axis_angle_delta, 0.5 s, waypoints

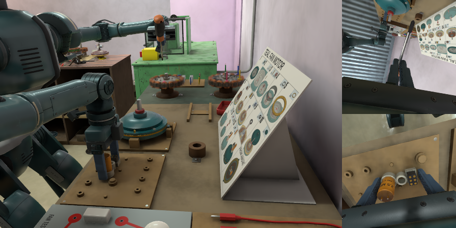R 354 -166 16, 1 0 -100, -1 100 0, 83. L 425 292 266, 13 -96 -25, 99 13 0, 5. Base. Camera 616 -747 386, -15 92 -36, 99 14 -5

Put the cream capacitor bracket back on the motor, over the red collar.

right position: 0.0 0.0 1.7; rotation: 0.01 0.00 -1.00 0.2; gripper: 7.2
left position: 0.0 0.0 0.0; rotation: -0.94 -0.33 0.06 0.1; gripper: 0.0
base: 0.0 0.0 0.0
